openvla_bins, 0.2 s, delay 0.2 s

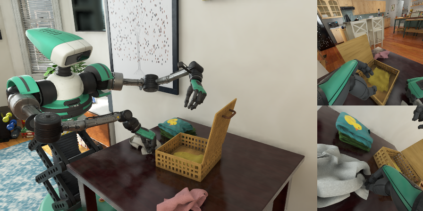R -50 220 1226, 4 95 30, 98 -9 16, 0, tips 15 45 125, 24 51 126, 6 49 126, -10 40 63, -21 39 57. L 143 0 1185, -40 91 2, -39 -20 90, 30, tips 15 -24 124, 24 -70 126, 6 -69 125, -10 -41 66, -22 -39 60. Camera 1352, -3 -95 -32

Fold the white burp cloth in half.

128 125 127 129 129 127 1 128 128 128 128 128 128 128 128 128 128 128 127 128 128 127 128 128 128 128 128 128 80 128 128 128 128 128 128 128 128 128 128 128 128 128 128 128
